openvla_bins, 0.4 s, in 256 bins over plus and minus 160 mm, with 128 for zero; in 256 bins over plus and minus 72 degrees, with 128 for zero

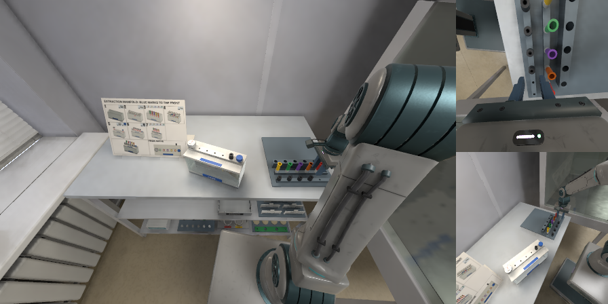R 381 73 650, 0 67 74, 0 -74 67, 31. Base. Camera 641, 0 -68 -74

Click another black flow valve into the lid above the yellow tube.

127 153 154 128 128 128 72 128 128 128
